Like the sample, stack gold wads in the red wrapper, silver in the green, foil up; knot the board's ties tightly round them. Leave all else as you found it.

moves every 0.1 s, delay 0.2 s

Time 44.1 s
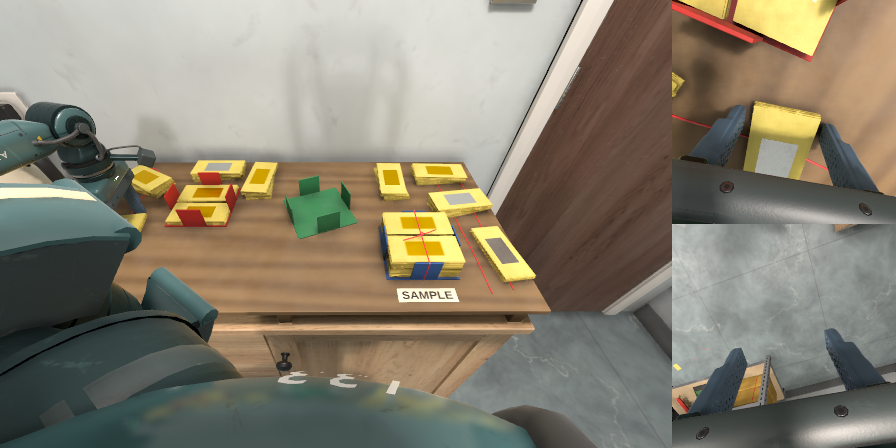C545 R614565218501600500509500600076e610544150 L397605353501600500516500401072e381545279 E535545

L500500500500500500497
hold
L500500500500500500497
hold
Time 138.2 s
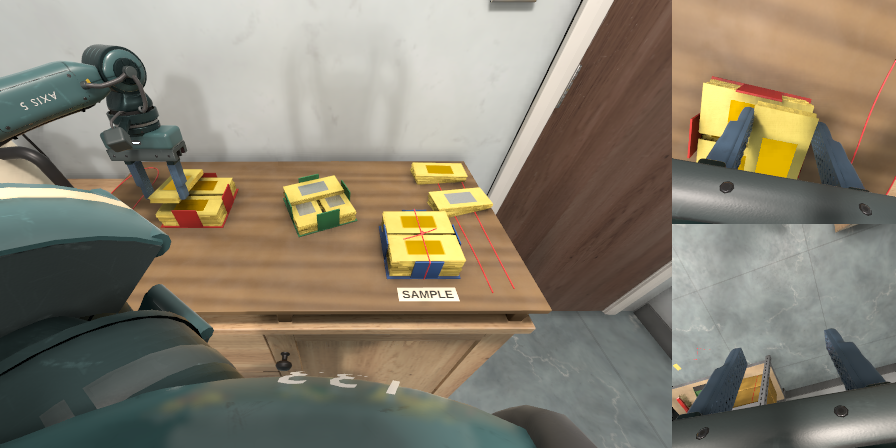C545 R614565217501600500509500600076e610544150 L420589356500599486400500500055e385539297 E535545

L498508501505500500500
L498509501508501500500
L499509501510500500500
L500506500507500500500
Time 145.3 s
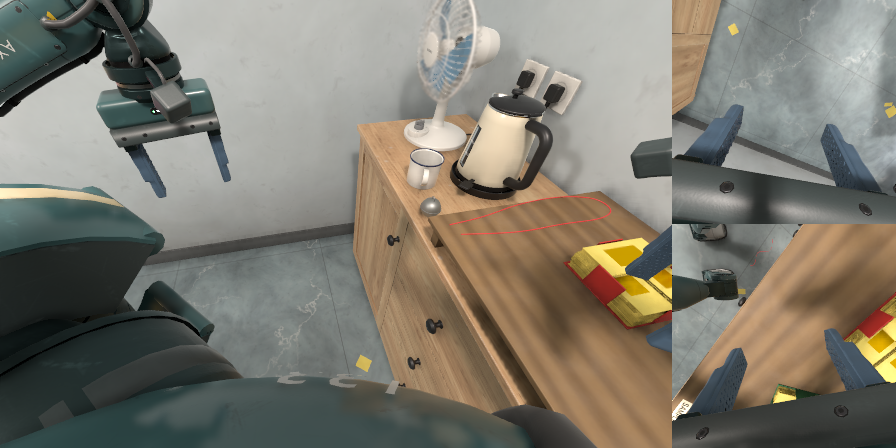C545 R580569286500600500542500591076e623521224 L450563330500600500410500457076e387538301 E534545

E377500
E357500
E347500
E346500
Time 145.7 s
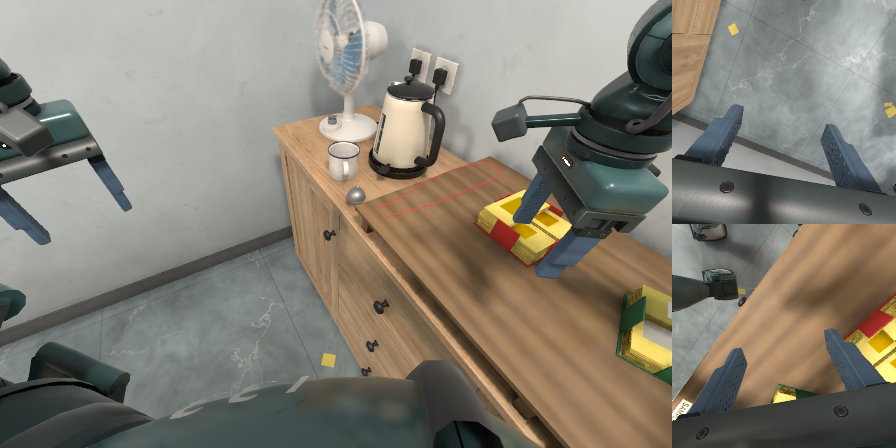C545 R556569310500600500508500600076e617521267 L418563306500600500430500428076e370538257 E514545

E355500
E374500
E401500
E434500
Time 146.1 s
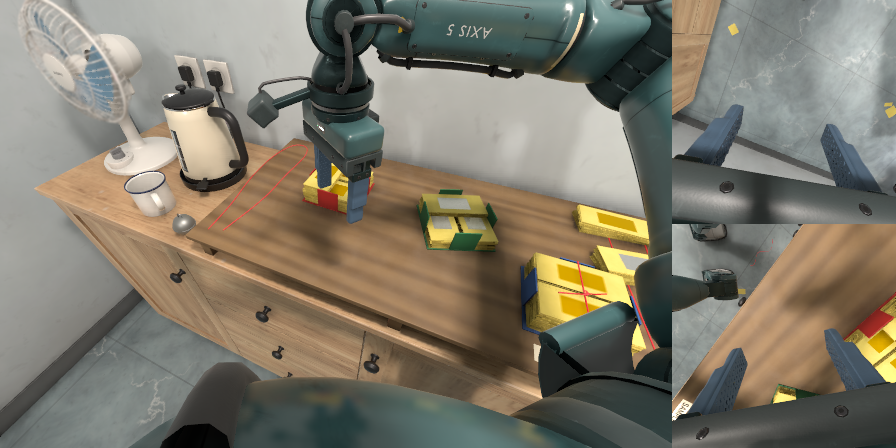C545 R494569327500600500445500583076e569521330 L388563239500600500489500401076e380538170 E476545

hold
hold
hold
hold
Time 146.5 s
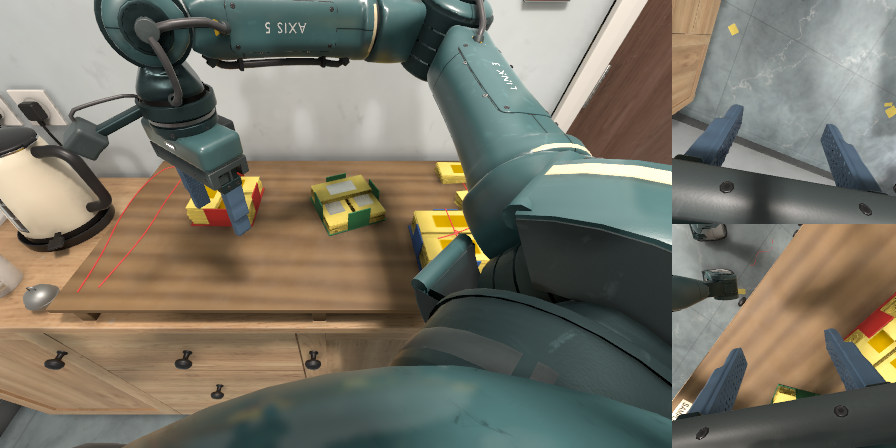C545 R461569319500600500419500559076e530521347 L392563200500600500524500403076e408538132 E456545

hold
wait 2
R513500506500503500500
R527501512500506500500
R540501518500508500500
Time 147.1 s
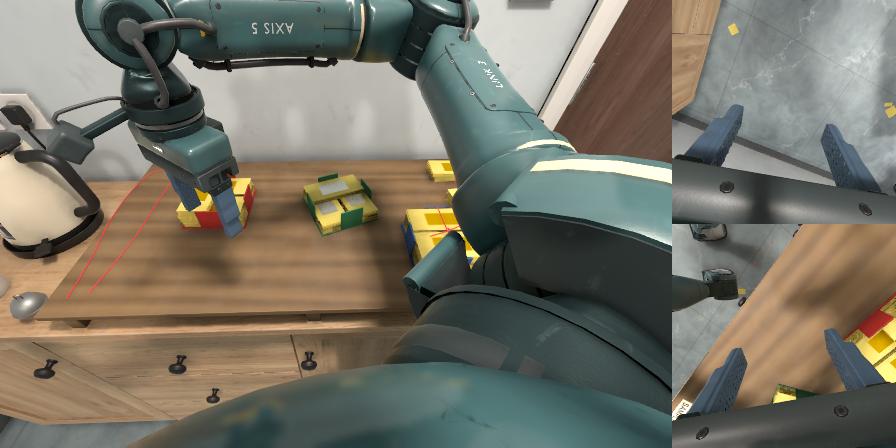C545 R460569318500600500419500558076e529521348 L392563198500600500526500403076e410538131 E455545

R547502522500509500500
R550503523500510500500
R550503523500510499500
R551504523500510499500
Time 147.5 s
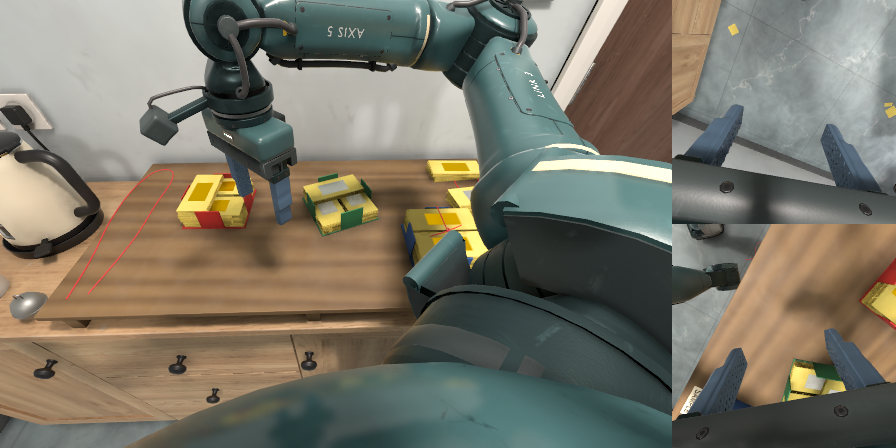C545 R478569326499600500427499568076e547524349 L392563198500600500526500403076e410538131 E455545

R550505523500510500500
R550506523500510500500
R550507523500510499500
R550508523500511499500
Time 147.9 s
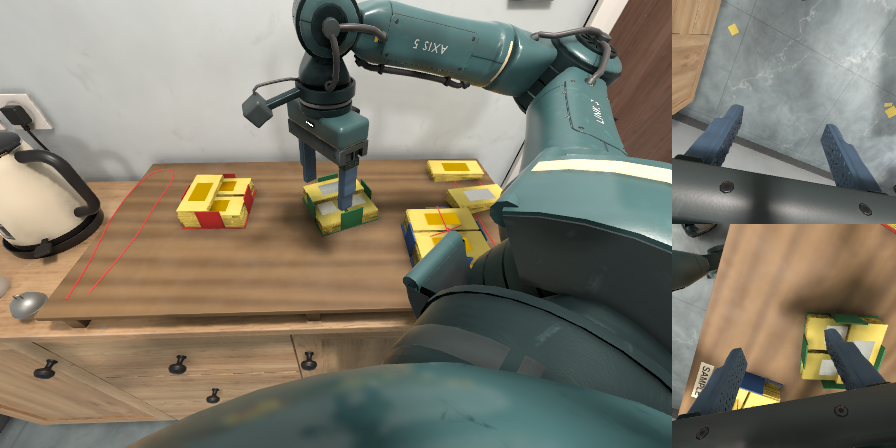C545 R500571337499600500438499578076e571532343 L392563198500600500526500403076e410538131 E455545

R550509523500511499500
R550510523500510499500
R550511523500510500500e529517468 Le499500500
R550513523501510500500e525518468
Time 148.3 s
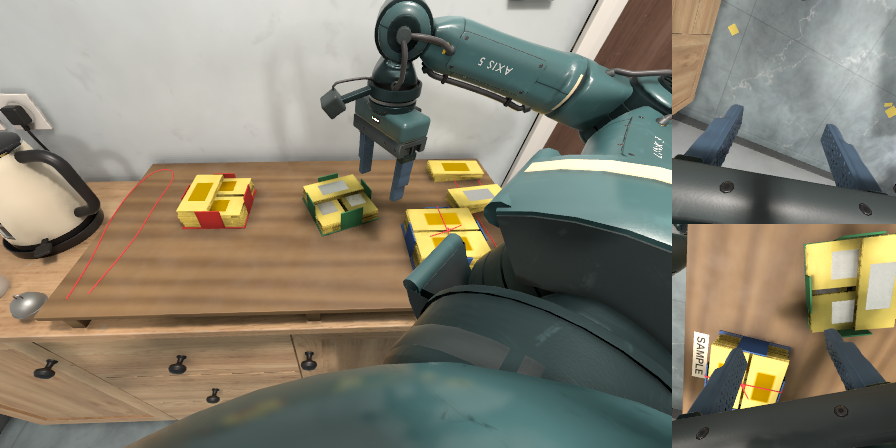C545 R519574345500600500450500586076e591540330 L392563198500600500526500403076e410538131 E455545

R549513523501510499500e521515471
R548514523500510499500e518507473
R548515522500510500500e514501476
R548515522500510500500e512500478
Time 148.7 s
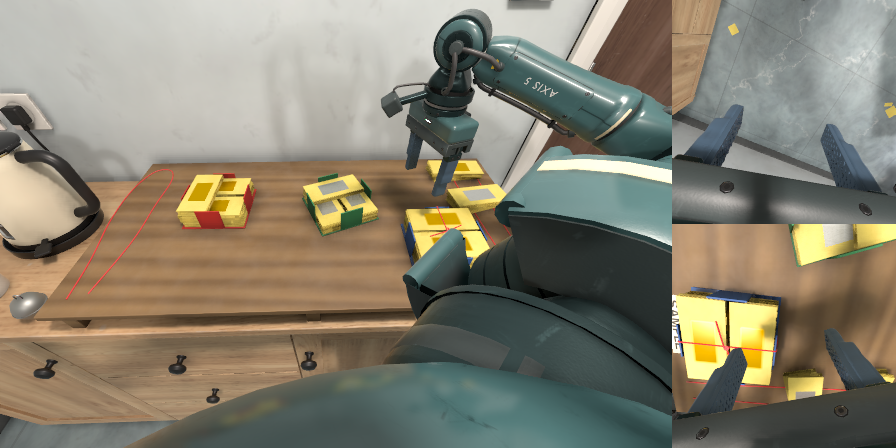C545 R541580355500600500463500593076e602547316 L392563198500600500526500403076e410538131 E455545

R547515522501509499500e509502482
R540514519501508499500e505501489
R530510514500506499500e504501492
R516505508500503500500
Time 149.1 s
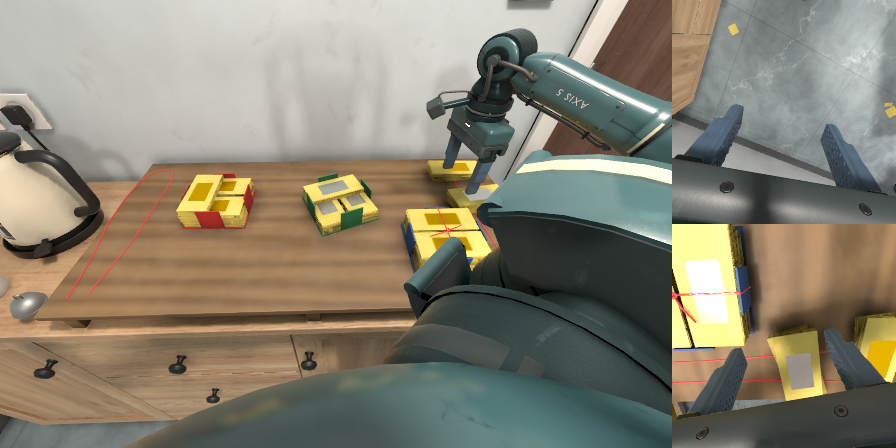C545 R565587366500600500479500598076e608547307 L392563198500600500526500403076e410538131 E455545

hold
hold
hold
hold
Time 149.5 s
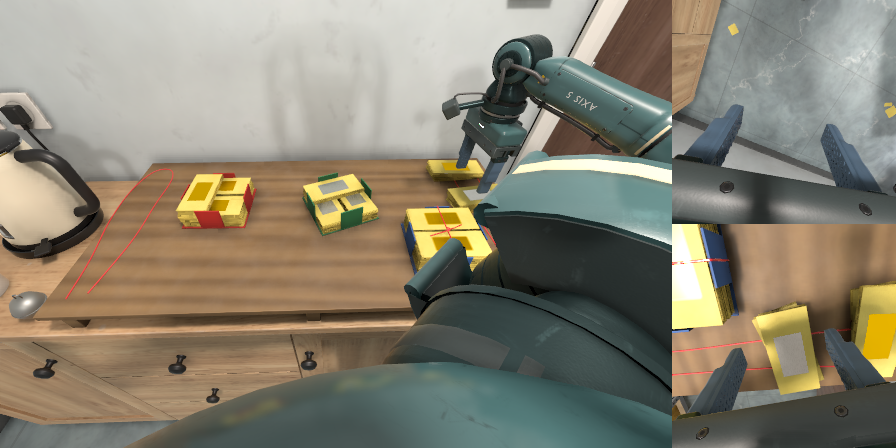C545 R571589369500600500483500599076e608547305 L392563198500600500526500403076e410538131 E455545

hold
R499509500500501500496
R497518500
R497522500500500500500
R497523501
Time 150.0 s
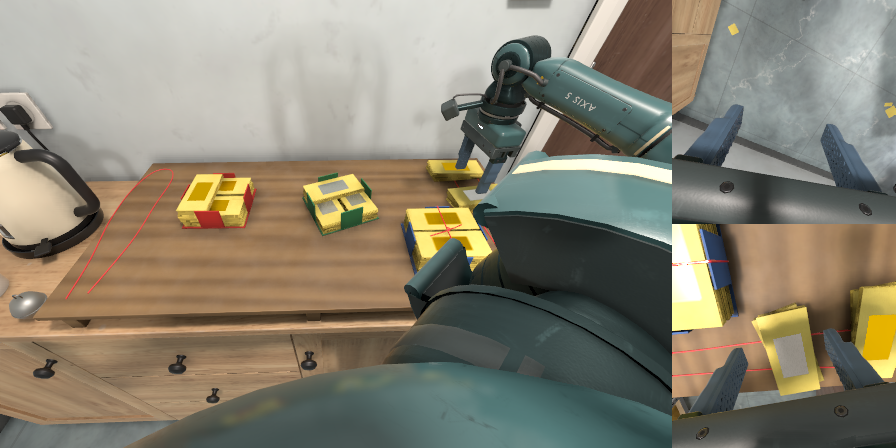C545 R571589369500600500483500599075e608547305 L392563198500600500526500403076e410538131 E455545

R498520501
R499516500e500504499
R500509500
R500504500
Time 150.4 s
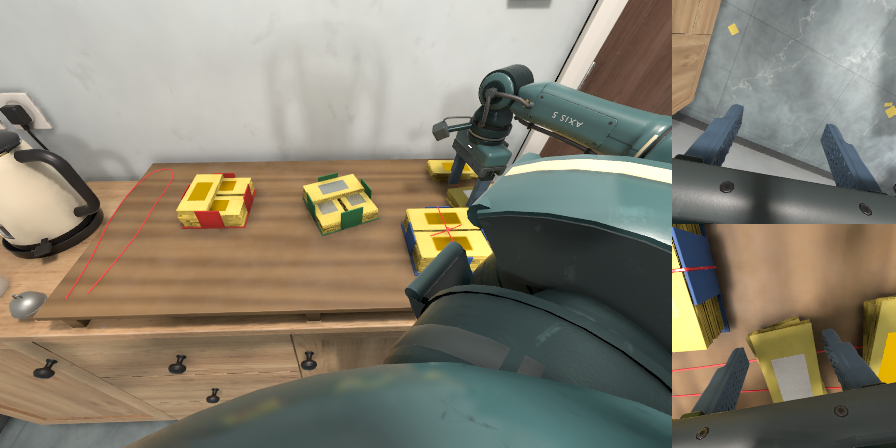C545 R569600369500600500483500599072e609547305 L392563198500600500526500403076e410538131 E455545

hold
hold
R500499500500500500497
hold
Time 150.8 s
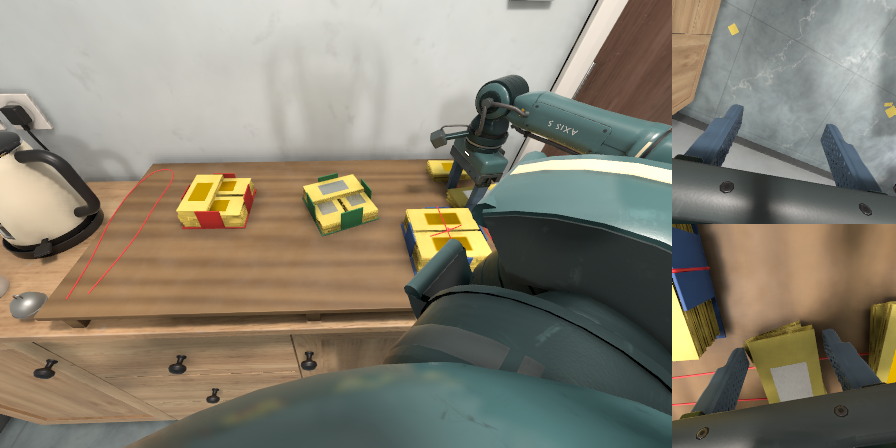C545 R569603369500600500483500599072e609548304 L392563198500600500526500403076e410537131 E455545

R500500500500500500497
hold
R500500500500500500497
hold
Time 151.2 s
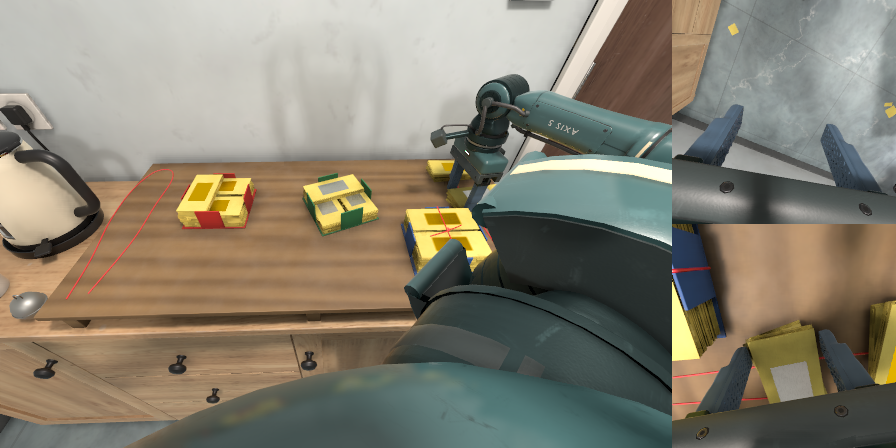C545 R569602369500600500483500599066e609548304 L392563198500600500526500403076e410537131 E455545

R500500500500500500497
hold
R500500500500500500497
hold
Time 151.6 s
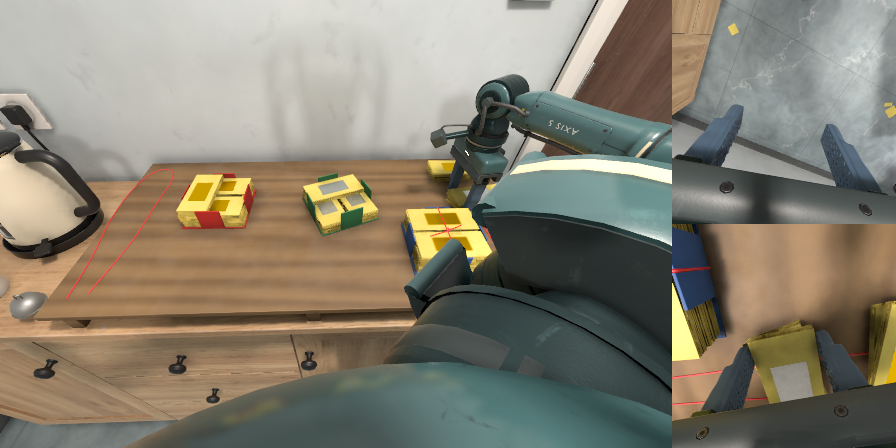C545 R569602369500600500483500599060e609548304 L392563198500600500526500403076e410537131 E455545

R500500500500500500497
hold
R500498500500500500497
R500488500500500500497
R499476500500500500497
